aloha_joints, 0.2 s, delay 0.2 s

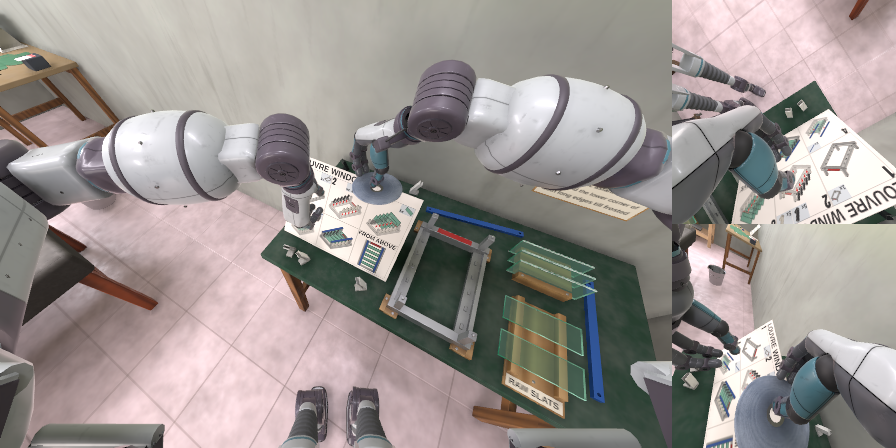R joints 83 53 -72 131 57 -75 50, 551 -81 336, 0 0 -100, 88 47 0, 31, tips 21 32 153, 33 81 154, 9 86 155. L joints 84 45 -83 134 67 -87 -120, 515 52 275, 68 -37 -63, 56 -29 78, 25, tips 21 -35 153, 34 -81 154, 9 -81 154. Torso joints 556. Base. Head 0 54. Camera 119 0 726, 58 0 -81, 0 -100 0
[1.472, 0.777, -1.448, 2.338, 1.175, -1.522, -2.092, 0.21, 0.021, -0.035, 0.153, 0.034, -0.081, 0.154, 0.009, -0.081, 0.154, 1.441, 0.917, -1.256, 2.290, 0.995, -1.308, 0.866, 0.26, 0.021, 0.032, 0.153, 0.033, 0.081, 0.154, 0.009, 0.086, 0.155, 0.556, 0.000, 0.000, 0.000, 0.002, 0.951]

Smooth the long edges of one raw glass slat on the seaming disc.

[1.474, 0.773, -1.448, 2.348, 1.172, -1.529, -2.079, 0.22, 0.022, -0.035, 0.153, 0.034, -0.081, 0.154, 0.009, -0.081, 0.154, 1.442, 0.925, -1.253, 2.301, 0.998, -1.309, 0.869, 0.14, 0.024, 0.056, 0.146, 0.032, 0.073, 0.152, 0.008, 0.073, 0.150, 0.556, -0.009, -0.003, -0.012, 0.002, 0.951]
